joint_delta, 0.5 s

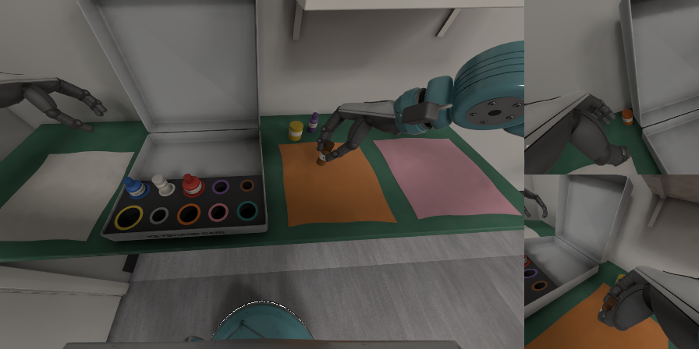R joints 114 66 -86 131 -99 54 -118, 497 -140 101, -13 40 -91, 96 30 0, 13, tips 15 30 125, 21 59 125, 4 58 125. L joints 101 85 -71 102 97 -55 36, 583 393 122, 8 -49 -87, -99 -17 0, 53, tips 15 -13 124, 21 -81 125, 4 -81 126. Torso joints 115. Base. Camera 235 0 374, 59 0 -81, 0 -100 0

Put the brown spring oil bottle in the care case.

R515319500483488501546488t500511497i500494498m500494497 L501500501500501499500501t500500500i500500500m500500500 B500500500
